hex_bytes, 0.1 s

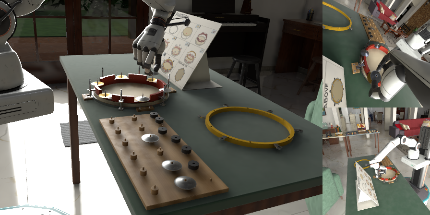R -13 374 1252, 0 100 0, -36 0 -93, 21, tips 24 37 155, 24 96 156, 9 62 94, -14 59 84, -31 58 76. Base. Camera 426, 2 38 92, 100 -6 0

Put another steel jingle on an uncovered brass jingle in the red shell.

7FF80281F800800800F53800800800800800800800800800800800800800800800800800800
